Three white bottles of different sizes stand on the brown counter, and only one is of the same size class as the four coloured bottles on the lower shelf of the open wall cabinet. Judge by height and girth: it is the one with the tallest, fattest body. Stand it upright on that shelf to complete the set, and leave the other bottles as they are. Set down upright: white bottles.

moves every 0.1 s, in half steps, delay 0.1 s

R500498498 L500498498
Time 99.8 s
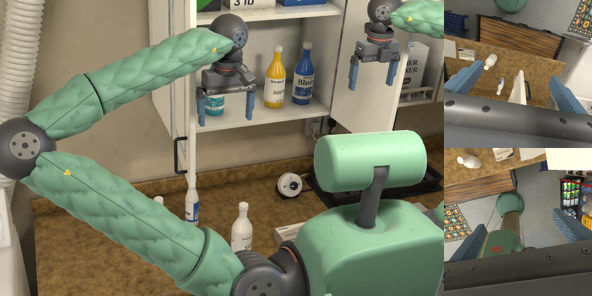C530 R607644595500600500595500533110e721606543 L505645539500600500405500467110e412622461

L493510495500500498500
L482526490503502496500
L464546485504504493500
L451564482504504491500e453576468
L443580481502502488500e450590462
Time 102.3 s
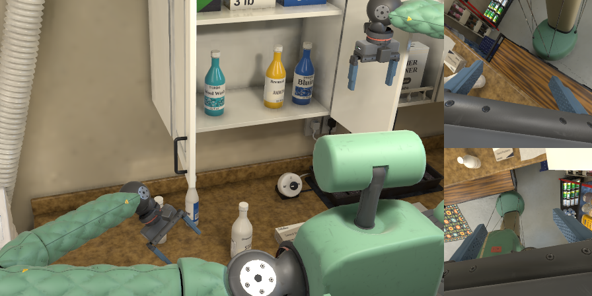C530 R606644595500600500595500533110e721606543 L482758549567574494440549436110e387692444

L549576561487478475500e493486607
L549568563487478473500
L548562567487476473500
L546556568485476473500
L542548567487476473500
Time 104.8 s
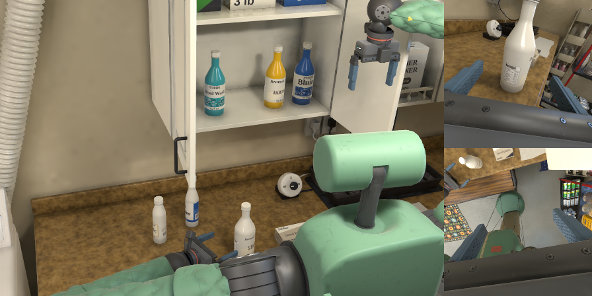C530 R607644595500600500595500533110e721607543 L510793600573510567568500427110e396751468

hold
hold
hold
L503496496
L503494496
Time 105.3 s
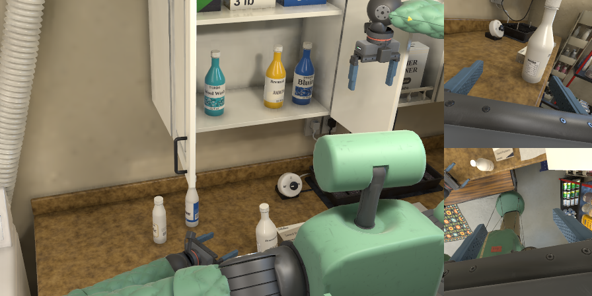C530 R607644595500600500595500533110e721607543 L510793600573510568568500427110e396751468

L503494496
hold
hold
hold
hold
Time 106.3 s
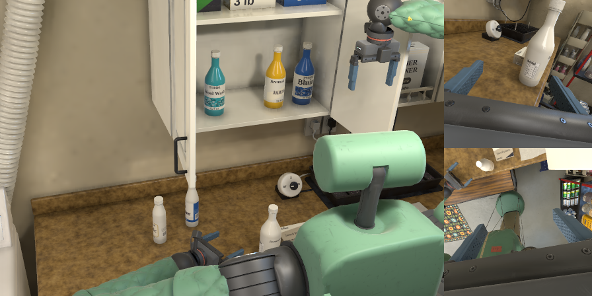C530 R607644595500600500595500532110e721607543 L519794603574510567567500426110e399758474

L607506535500508500500
L611506534500508500500
L604504533500508500500
L594502531500506500500
L576502529500504500500
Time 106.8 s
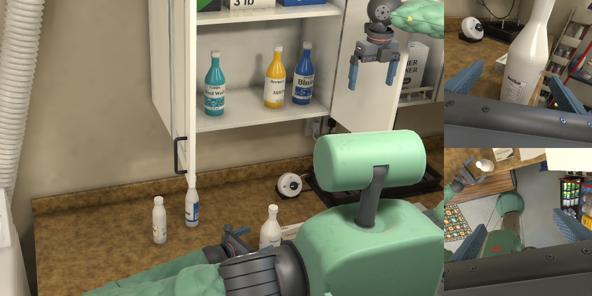C530 R607644595500600500595500533110e721607543 L546796612578510561562500421110e411771495

L560504528500502500500
L538502524
L526500515
L513498509
L504498501
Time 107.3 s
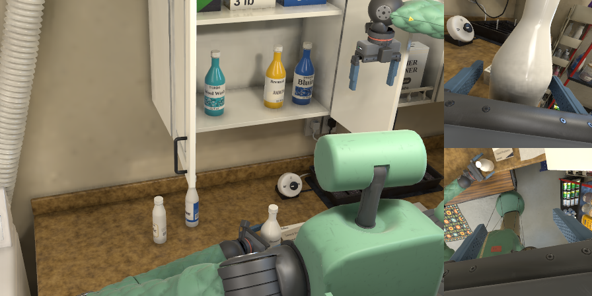C530 R607644595500600500595500532110e721607543 L557797618579510561561500421110e418776504

hold
hold
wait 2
L496498497
L495498497
hold
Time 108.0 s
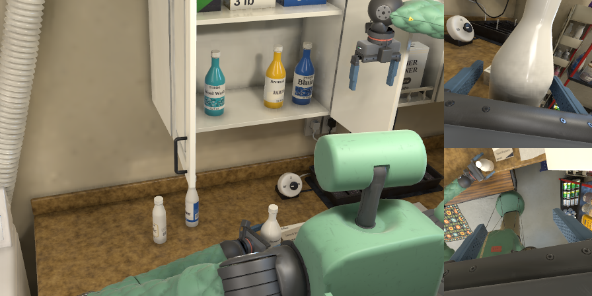C530 R607644595500600500595500533110e721607543 L556797618579510561561500421110e418776503

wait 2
L501496496500500500460
L501498496500500500460
L498498498500500500460
L498498498500500500460
L498496498500500500477
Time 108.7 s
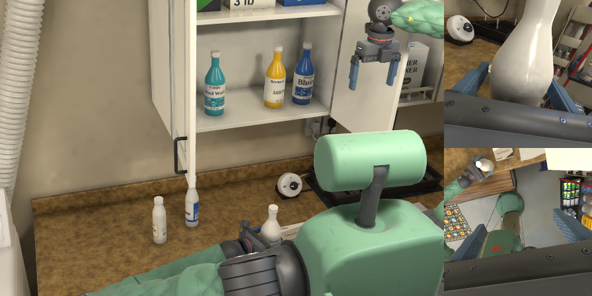C530 R607644595500600500595500533110e721607543 L556797618579510561561500421072e418776503

hold
L499490496
L495476493
L494458491
L490446490
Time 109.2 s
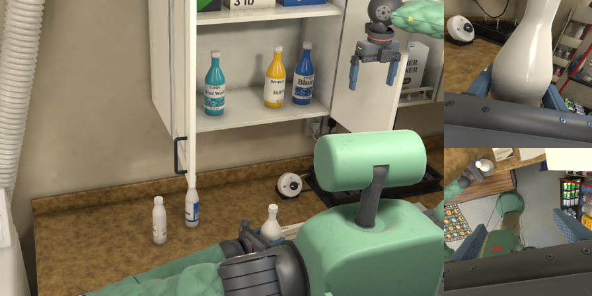C530 R607644596500600500595500532110e721607543 L556794618579510561561500421068e416774503

L490444490
L491452492
L495468493
L496482497
hold
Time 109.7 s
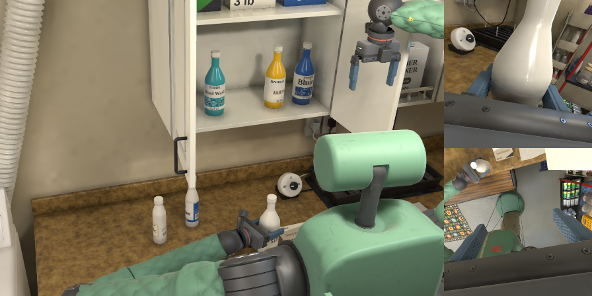C530 R607644595500600500595500532110e721607543 L554784616579510561561500421068e413768504

hold
L501496496
hold
hold
L501496496
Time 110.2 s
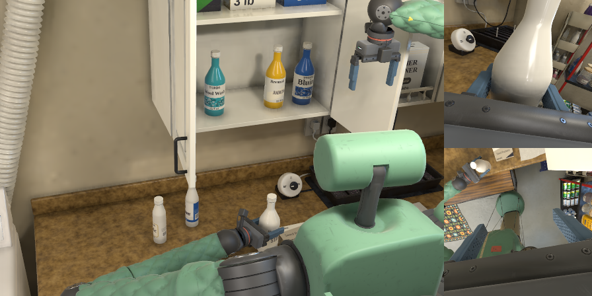C530 R607644595500600500595500532110e721607543 L554784616579510561561500421068e413769504

L501496496
hold
hold
L500472502502498500500
L500446508502494500500
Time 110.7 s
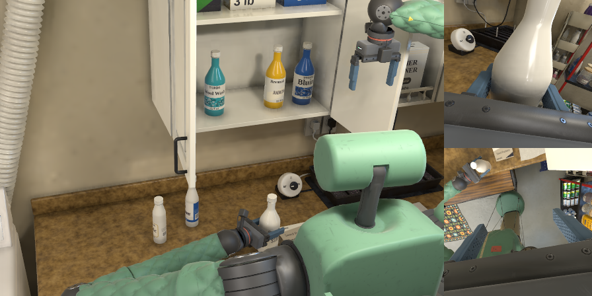C530 R607644595500600500595500532110e721607543 L554783617579510561561500421068e413769504

L501420516500484500500
L498408522500474500500e540560496
L496406522500466500500e560588494
L494412521500460498500e573594502
L493414523502458498500e578584517
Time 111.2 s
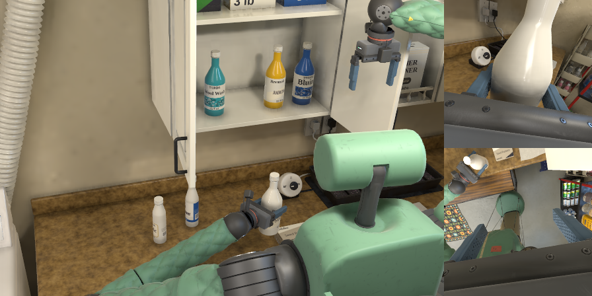C530 R607644595500600500595500532110e722607543 L553762623562511578578501438068e423783503

L491412525502458498500e583572535
L489410524500458498500
L489408522500458498500
L489402524502458498500
L489398524502460498500e584510590
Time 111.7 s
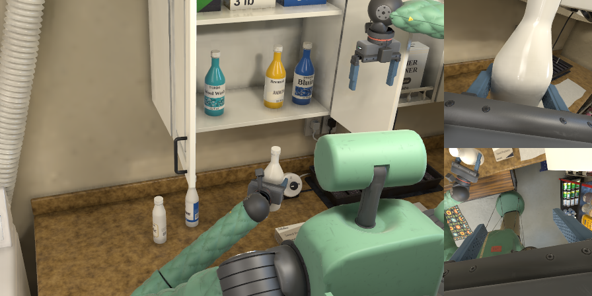C530 R607644596500600500595500533110e721607543 L551740630529510595596501471068e443795517

L487390526500458500500e585498605
L487388526500460500500
L486384530500462498500
L484384531502464498500e572448610
L481382533502466500500e569438605
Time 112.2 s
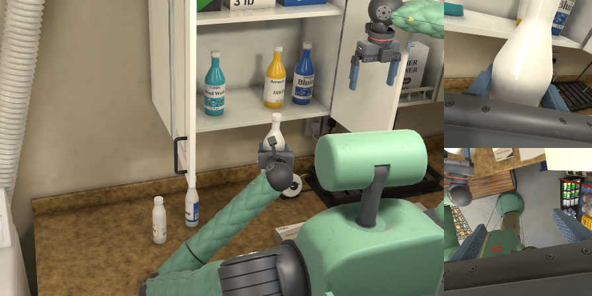C530 R607644595500600500595500532110e721606543 L547712638495510599600500505068e464788544

L481382533500468500500
L478382538500470500500
L477390542500474500500
L471396551502480500500e530424565
L466410559502484500500
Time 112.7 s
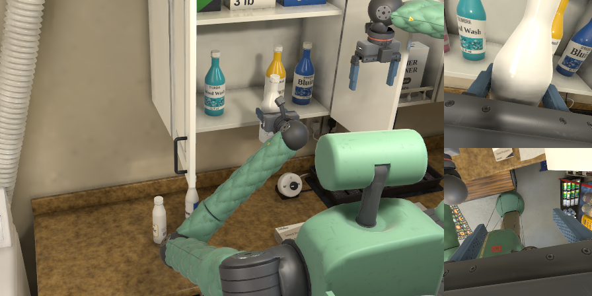C530 R607644595500600500595500532110e721606542 L541684651471510595596501529068e475768567

L462436570500490500500
L457454583500494500500
L455478593e498476512
L456492597
L461500594
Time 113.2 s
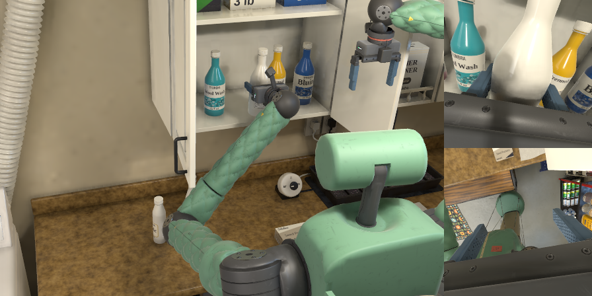C530 R607644595500600500595500532110e721606542 L531676674466510593594501534068e475757572

L467504585
L472510572
L477512557e507500504
L485514536
L490516518
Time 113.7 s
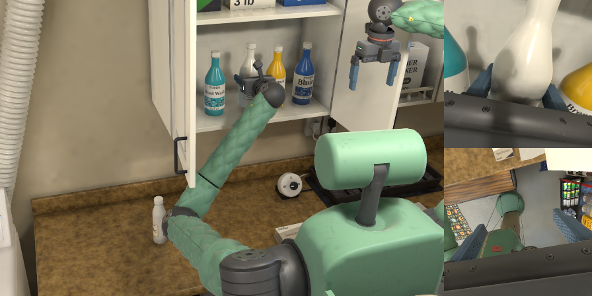C530 R607644595500600500595500532110e721606542 L524679693466510593594501534068e475755573

L495508505
hold
hold
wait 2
L498498498
L496502499
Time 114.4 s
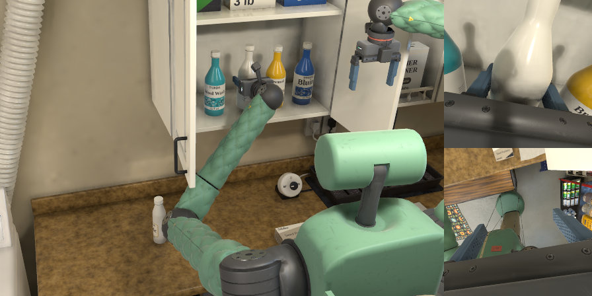C530 R607644595500600500595500533110e721606542 L524681694466510594594501534068e475756573

L496504501
L496502501
L496502501
L496502499
L496504499
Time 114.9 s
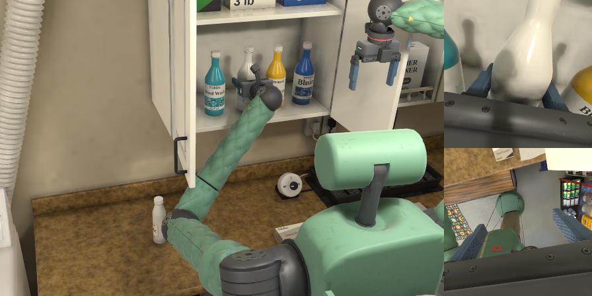C530 R607644595500600500595500532110e721606542 L523684695466510594594501534068e475757572

L496502499
L498502500
L498500498
L499494496
hold
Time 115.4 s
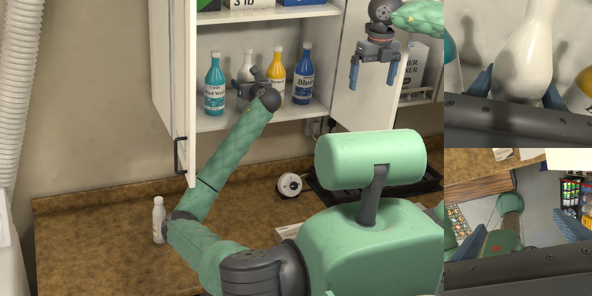C530 R607644595500600500595500532110e721606542 L523685696466510594594500534068e474758572

hold
hold
hold
hold
L497496495502500500520
hold
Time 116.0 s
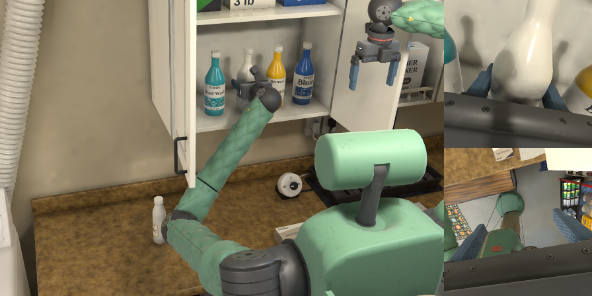C530 R607644595500600500595500532110e721606542 L523685696466510594594501534068e474758572

L499496496500500500500
hold
hold
L503496482
L512494460
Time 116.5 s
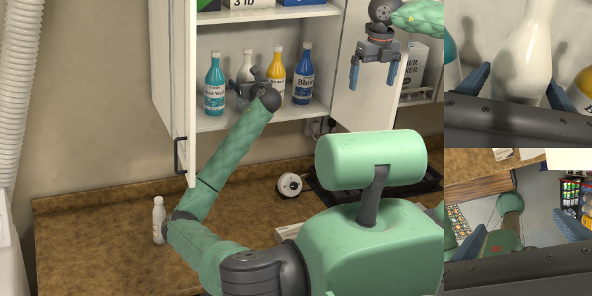C530 R607644595500600500595500533110e721606542 L523685696466510594594501534088e474758572

L521488433
L527484416
L534482399e507520493
L538484391500500500522e511522494
L537486397e511516496
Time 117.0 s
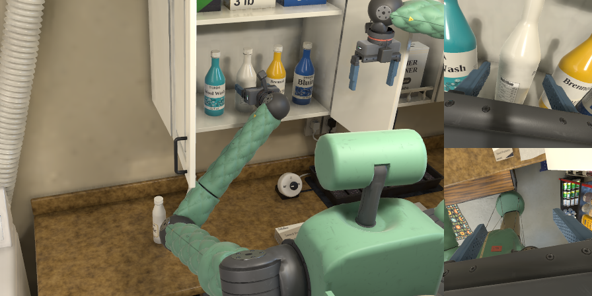C530 R607644595500600500595500532110e721606542 L530682676466509594594501534088e474762569

R498498498 L533484405e511510498
L526486420
L520490439
L511494463
L503496482
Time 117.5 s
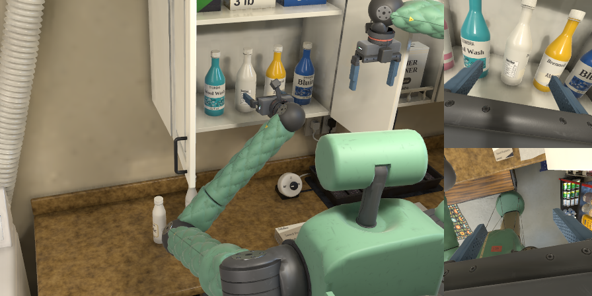C530 R607644595500600500595500533110e721606543 L538680655466509594594501534110e475764569

hold
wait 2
L499496496
hold
L497494495
hold
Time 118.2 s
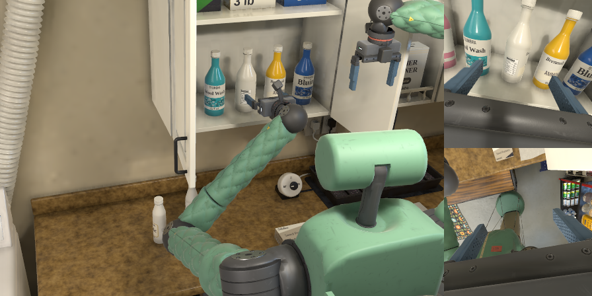C530 R607644595500600500595500532110e721606542 L538680655466510594594501534110e475763569

hold
hold
hold
hold
hold
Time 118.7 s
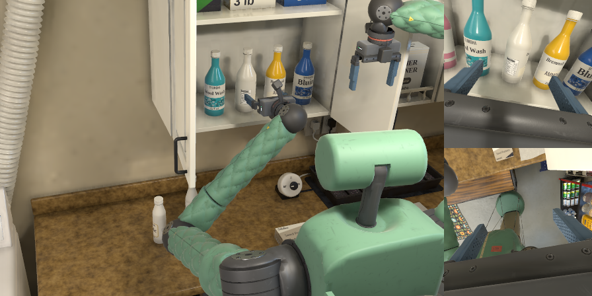C530 R607644595500600500595500532110e721606542 L538680655466510594594501534110e475763569

hold
hold
hold
hold
hold
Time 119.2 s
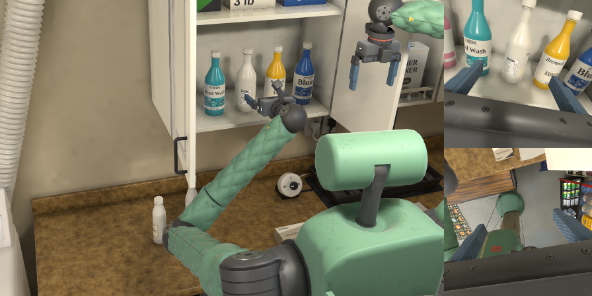C530 R607644595500600500595500532110e721606542 L538680655466510594594501534110e475763569

done
